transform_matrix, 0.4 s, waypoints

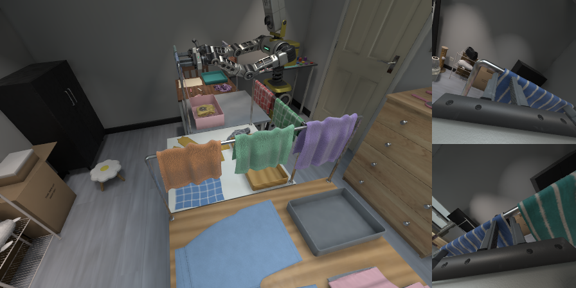R 791 27 1271, 99 12 -1, 11 -93 -34, 26. L 785 246 1272, 100 -5 -2, -4 -95 31, 26. Base. Camera 802 1454 1583, -12 -76 -64, -98 21 -6
right matrix: 0.047 0.111 0.993 0.791 -0.340 -0.933 0.120 0.027 0.939 -0.343 -0.006 1.271; gripper: 0.026
left matrix: 0.031 -0.039 0.999 0.785 0.305 -0.951 -0.047 0.246 0.952 0.306 -0.018 1.272; gripper: 0.026
base: 0.000 0.000 0.000

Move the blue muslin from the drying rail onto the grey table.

right matrix: 0.046 0.115 0.992 0.795 -0.336 -0.934 0.124 0.027 0.941 -0.339 -0.004 1.271; gripper: 0.025
left matrix: 0.034 -0.039 0.999 0.789 0.305 -0.951 -0.047 0.246 0.952 0.306 -0.020 1.267
